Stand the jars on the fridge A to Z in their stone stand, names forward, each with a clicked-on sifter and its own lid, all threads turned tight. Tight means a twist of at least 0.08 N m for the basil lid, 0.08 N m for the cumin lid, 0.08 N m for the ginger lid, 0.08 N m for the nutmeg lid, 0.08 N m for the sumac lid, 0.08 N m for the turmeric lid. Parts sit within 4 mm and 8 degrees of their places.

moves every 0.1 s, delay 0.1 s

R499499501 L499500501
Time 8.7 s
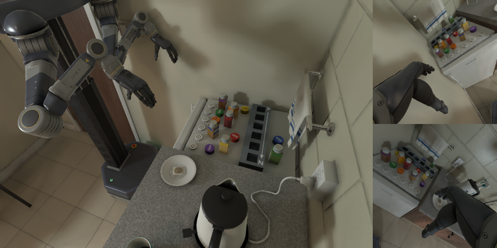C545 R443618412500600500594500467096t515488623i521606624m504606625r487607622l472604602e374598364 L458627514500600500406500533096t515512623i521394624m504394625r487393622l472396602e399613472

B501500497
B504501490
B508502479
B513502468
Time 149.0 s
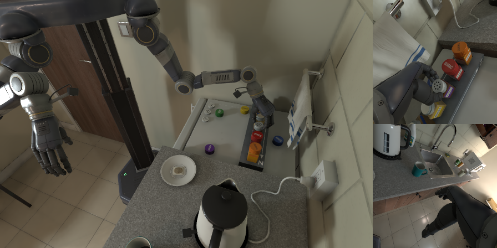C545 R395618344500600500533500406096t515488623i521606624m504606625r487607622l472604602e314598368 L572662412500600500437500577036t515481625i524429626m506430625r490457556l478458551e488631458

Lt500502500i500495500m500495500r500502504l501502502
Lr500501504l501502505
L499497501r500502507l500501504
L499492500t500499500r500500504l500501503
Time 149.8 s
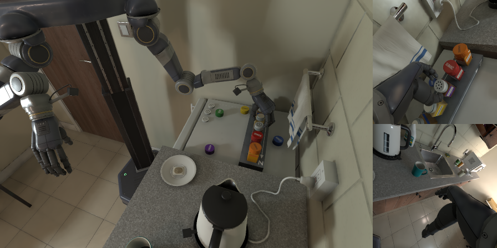C545 R395618344500600500533500406096t515488623i521606624m504606625r487607622l472604602e314598368 L571659413500600500437500577044t515483625i523424625m507424625r490458563l478461557e487631459

L489502512r500501501l501500502
L494507507r500501501
L498510502
L499512500
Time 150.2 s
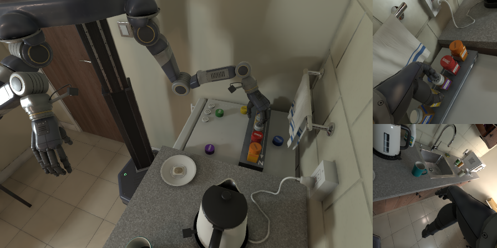C545 R395618344500600500533500406096t515488623i521606624m504606625r487607622l472604602e314598368 L568660418500600500437501577044t515483625i523424625m507424625r490459565l479461559e483633460

L499517501
L499522501i501499501m500498501
L498523502
L498523502m499496502
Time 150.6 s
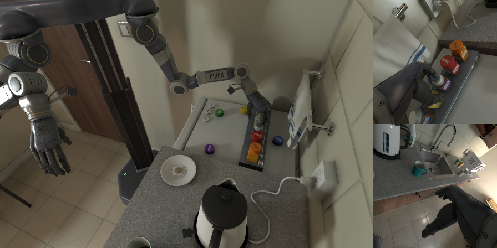C545 R394618344500600500533500406096t515488623i521606624m504606625r487607622l472604602e314598368 L568661418503600497437504577042t515483625i523425624m507426624r490460566l479461559e482633459

Li501497502
Lm499495503
Li501496503
L497517502m500495503
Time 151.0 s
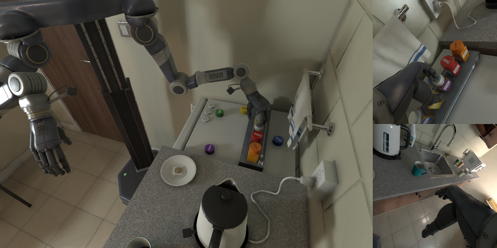C545 R394618344500600500533500406096t515488623i521606624m504606625r487607622l472604602e314598368 L568661418504600496437506577042t515483625i524426624m506425624r490460566l479461559e482633459

L497504502i500495502m500494502
L495494499504498505500t500506500i500489501m500489501
L489487495503493503500i500490500
L476487491502483501500i500496499m500496500
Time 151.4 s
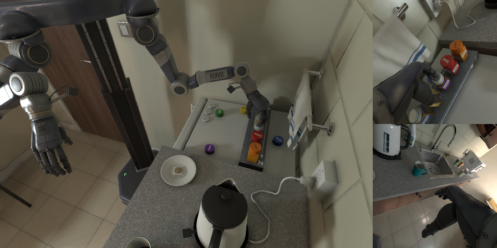C545 R395618344500600500533500406096t515488623i521606624m504606625r487607622l472604602e314599368 L567660418501600498436502576049t515484625i524420627m506419626r490460566l479461559e482634459

L456498487501470501500i500502499m500502499
L443509483501462500500m500504499
L441515481501459500500i500502499
L445519480500460500500
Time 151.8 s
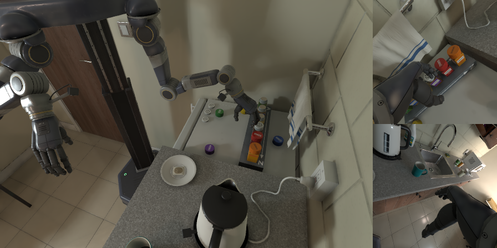C545 R395618344500600500533500406096t515488623i521606624m504606625r487607622l472604602e314598368 L551659412500600500411500546056t515488625i524417626m506417626r490460566l479461559e465638456

L448521481500461500500
L449522482500462500500
L452523484500464500500
L458524486500468500500
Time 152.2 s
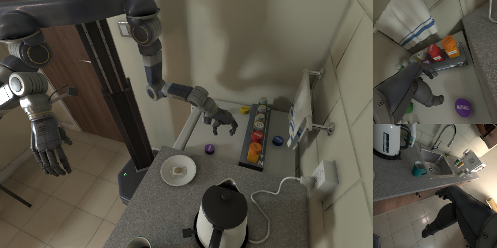C545 R395618344500600500533500406096t515488623i521606624m504606625r487607622l472604602e314598368 L527668404500600500401500489055t515489625i524418625m506418625r490460566l479461559e451639459

L471522491500478500500
L484518496500487501500
L494512499500494501500
L499506500
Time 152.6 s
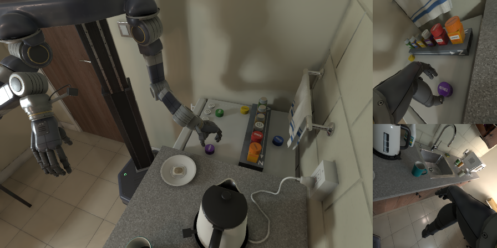C545 R395618343500600500533500406096t515488623i521606624m504606625r487607622l472604602e314598368 L514677400501600500410501455055t515489625i524418625m506418625r490460566l479461559e455639458

hold
hold
hold
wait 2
L501500501
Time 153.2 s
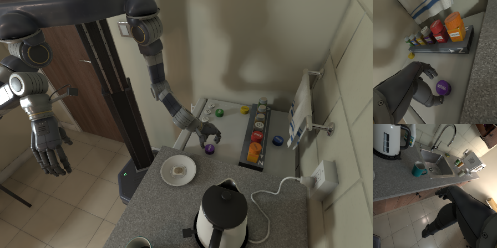C545 R395618344500600500533500406096t515488623i521606624m504606625r487607622l472604602e314598368 L513678399500600500411500454055t515489625i524418625m506418625r490460566l479461559e456639458

hold
hold
L500502501
L500511501
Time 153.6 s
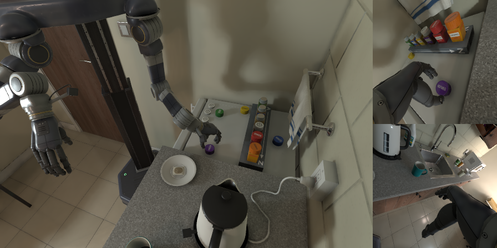C545 R395618344500600500533500406096t515488623i521606624m504606625r487607622l472604602e314598368 L514678399500600500411500454055t515489625i524418625m506418625r490460566l479461559e456639458

L500519501t500497500i500504501m500504500
L500520501t500496500i500505501m500505500
L500516501500500500500t500496500i500505500m500505500
L500509501t500496500i500506500m500505500
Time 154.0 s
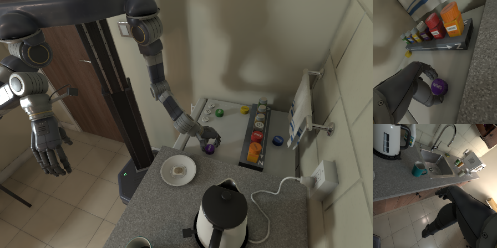C545 R395618344500600500533500406096t515488623i521606624m504606625r487607622l472604602e314598368 L514686399500600500411500454049t515486625i524422626m506422626r490460566l479461559e455639458

Lt500496500i500506500m500505500
L500500501t500496500i500506500m500505500
Lt500499500i500502500m500501500
Lt501491499i499504499m500503499l500500499
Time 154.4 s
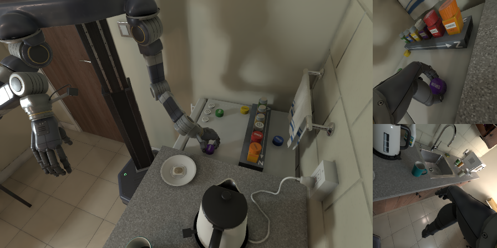C545 R395618344500600500533500406096t515488623i521606624m504606625r487607622l472604602e314598368 L514687399500600500411500454042t515484625i524427626m506427626r490460566l479461559e455639458

Lt501484497i499507498m500506498r500500497l500500497
L500498501t502479496i499509498m500508497
L502488502t501481496m500508497r500500497l501500497
L508477503500498500500t501480496i499511498m500510497r500500497l501499498
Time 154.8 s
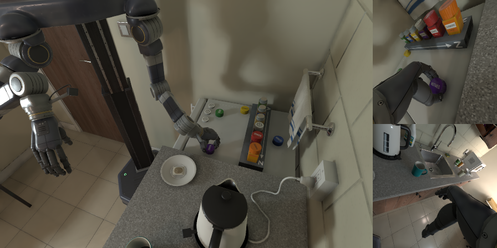C545 R395618344500600500533500406096t515488623i521606624m504606625r487607622l472604602e314598368 L514687399500600500411500454040t515482624i524428625m506427625r490460563l479461557e455639458

L523469506500494500500l501499498
L537465509500491500500r500500497l500500498e531497488
L547466512500489500500e539495486
L552469514500488500500t502480496r500499497l500500498e542492485
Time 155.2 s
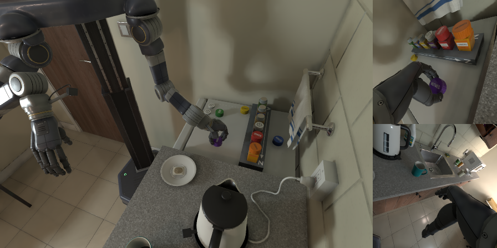C545 R395618344500600500533500406096t515488623i521606624m504606625r487607622l472604602e314598368 L526673402500600500416500446040t515482624i524428626m506427625r490460560l479460554e462638455

L552471513500488500500
L552472513500488500500
L553473513500488500500r500499499l500499499
L553474513500488500500
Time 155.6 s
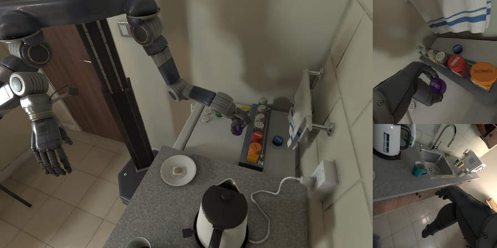C545 R395618344500600500533500406096t515488623i521606624m504606625r487607622l472604602e314598368 L549661407500600500427500431040t515482624i524428626m506427625r490459557l479460552e480634448

L549479513500488500500
L543486512500489499500r499499499l500499499
L530497508500493499500
L516505504500496499500
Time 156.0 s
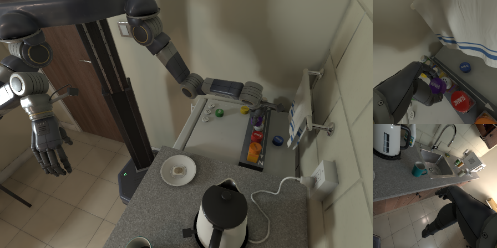C545 R395618344500600500533500406096t515488623i521606624m504606625r487607622l472604602e314598368 L569653412499600500440500420040t515482624i524428626m506427625r490458556l478458551e496625442

L505507502
L500504501
L499501501
hold
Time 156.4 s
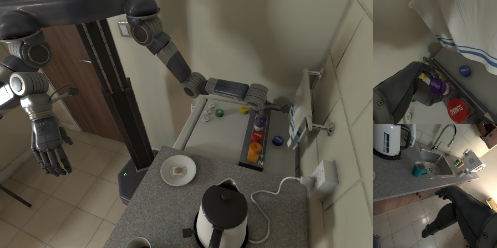C545 R395618344500600500533500406096t515488623i521606624m504606625r487607622l472604602e314598368 L572656412500600500442500419040t515482624i524428626m506427625r489458556l478458551e498623440

hold
hold
hold
L498499501e502499502
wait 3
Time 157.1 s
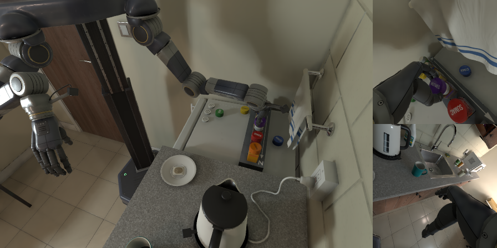C545 R395618344500600500533500406096t515488623i521606624m504606625r487607622l472604602e314598368 L572656412500600500442500419040t515482624i524428626m506427625r489458556l478458551e498623441

L501500502494500504500
L502501504489500508500
L502501505490500507500
L501502503494500504500
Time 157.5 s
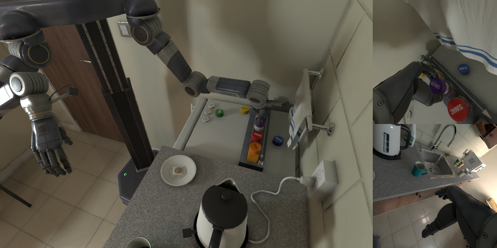C545 R395618344500600500533500406096t515488623i521606624m504606625r487607622l472604602e314598368 L572657413494600492442490419040t515482624i524428626m506427625r489458556l478458551e499622442

L499503500497500502500
L497503498499500500500
L497504497503500498500
L497505498506500496500
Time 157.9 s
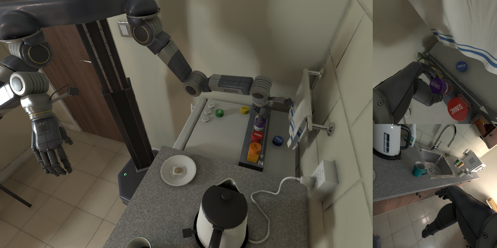C545 R395618344500600500533500406096t515488623i521606624m504606625r487607622l472604602e314598368 L572658413490599486443483420040t515482624i524428626m506427625r489458556l478458551e499622442

L497506499508500494500
L497508499509500493500
L498507499507500495500
L499505500
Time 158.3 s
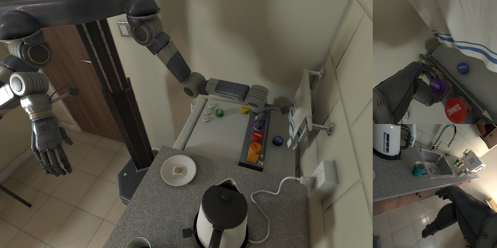C545 R395618344500600500533500406096t515488623i521606624m504606625r487607622l472604602e314598368 L572661412498600498442497419040t515482624i524428626m506427625r489458556l478458551e497623441

hold
hold
L499501502500522500500
L500501502500543501500
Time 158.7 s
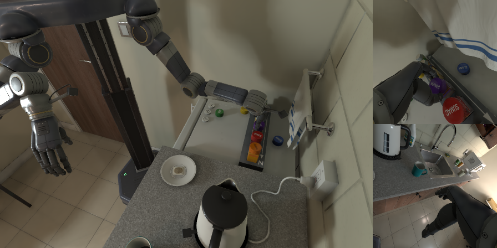C545 R395618344500600500533500406096t515488623i521606624m504606625r487607622l472604602e314598368 L572662412500600500442500419039t515482624i524428626m506427625r489458556l478458551e497623441

L499501502500551501500e474520534
L498501502499552500500
L498501502499552500500
L499502502500552500500
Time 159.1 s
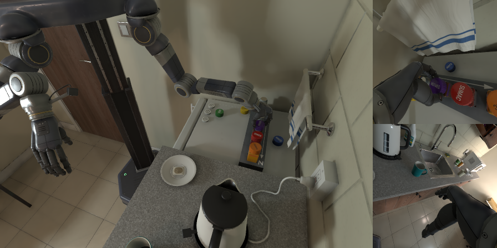C545 R395618344500600500533500406096t515488623i521606624m504606625r487607622l472604602e314599368 L572662412499600500403499475039t516482624i524428626m506427625r489458556l478458551e487631454

L499502502500552500500e496500520
L499501502500552500500
L499502502499551500500
L500502502499552500500t501485497i499508498m500507498
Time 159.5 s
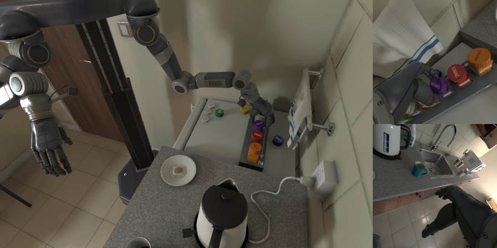C545 R395618344500600500533500406096t515488623i521606624m504606625r487607622l472604602e314598368 L572662412499600501413499549039t516482624i524428626m506427625r489458556l478458551e485632462

L500501503500552500500t500495500i500503500m500502500
L500501503499549500500t500501500i500499500m500499500
L499500502499532500500t500502500i500498500m500498500
L499499502499510500500t500503500i500497500m500497500
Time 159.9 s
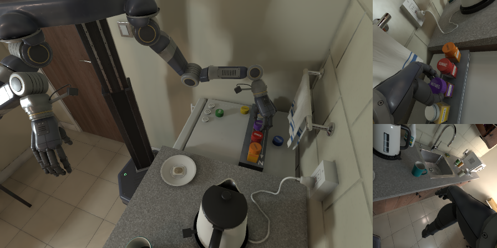C545 R395618344500600500533500406096t515488623i521606624m504606625r487607622l472604602e314598368 L572662412500600501469499595042t516483625i525427626m506426625r489458556l478458551e498624466

L499498502500482500500t500504500i500496500m500496500
L499498502500459500500t499503500i499493500m500495500r500500503l501502504e471520500
L498497500500449499500t499501500i499495500r500501504l500501503
L498497500500447499500i499498500r500502507l501502505
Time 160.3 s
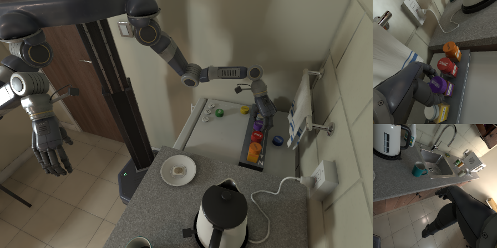C545 R396618344500600500533500406096t515488623i521606624m504606625r487607622l472604602e314598368 L572663413499600501451499587051t516487625i524421626m506421625r489458557l478459552e493627466

L499498500500447500500l500500503
L500499499500448500500i500501500r500499503l500500503
L500500500500448499500r500500502l500500502
L500500501500447500500r500500502e511496481
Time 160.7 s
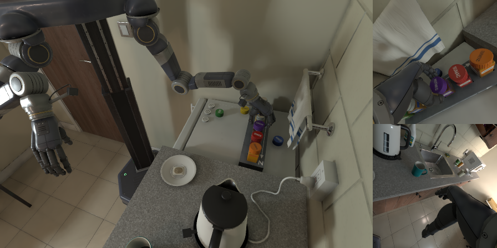C545 R395618344500600500533500406096t515488623i521606624m504606625r487607622l472604602e314598368 L572662412499600500404499527053t515487625i523419626m506419625r490459563l478460557e484633460

L500499501500447500500l501500501
L500498500501446500500l501500501
L500499500501446500500
L500499500501446500500t500497500i500503500m500503500r500501501l500501501
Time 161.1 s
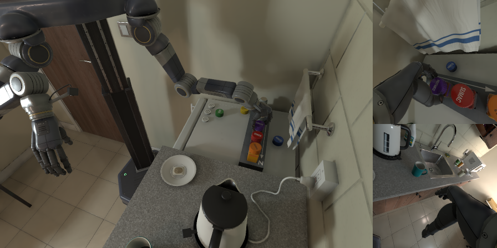C545 R395618344500600500533500406096t515488623i521606624m504606625r487607622l472604602e314598368 L572662412500600499413499451052t515487625i524420626m506419625r490459565l478460559e490629450

L499499500500447500500t500495500i500505500m500505500e532467462
L499498500500449500500i500505500m500505500
L498498501500465501500t500495500i500506500m500505500
Lt500501500i500506500m500505500l501500500
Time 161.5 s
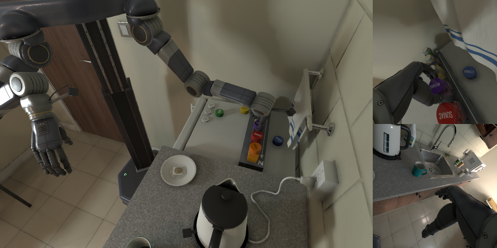C545 R395618343500600500533500406096t515488623i521606624m504606625r487607622l472604602e314598368 L573662412500600500474500403045t515484625i524424626m506424625r490460566l478461559e503616434

L499500502500516500500t500500499i500501500m500501500
L499500502500540500500t500492499i500503499m500502499r500500499l501500499
L498500501500552500500t501483497i499505498m500504498r500500497l500500498
L498500501500554500500t501479496i499509498m500508498l501500497
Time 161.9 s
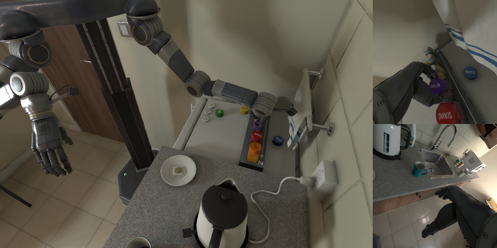C545 R395618344500600500533500406096t515488623i521606624m504606625r487607622l472604602e314598368 L572662412500600500459500409042t516484624i524427626m506426625r490460566l479461559e500620437

L499500501500554500500r500500497e472524537
L499500501499554500500t500481496i499510498m500509498r500500497l501499497
L499500501499554500500r500500497
L499500501500553499500r500500497l500500498
